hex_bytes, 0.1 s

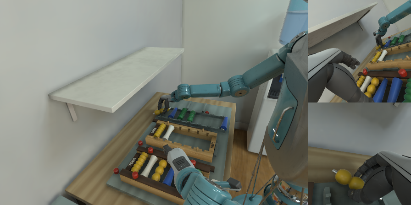R 12 579 895, -32 95 -1, -44 -14 89, 28, tips 15 25 124, 22 68 125, 4 69 125. L 47 448 353, -1 90 44, 39 41 -83, 96, tips 15 12 123, 21 -106 124, 4 -106 125. Base. Camera 618, -3 50 86, 100 6 0

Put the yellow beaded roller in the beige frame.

800800800800800800C498007E98007FA8128018007EF800800800800800800800000800800800800800800800800800800800800
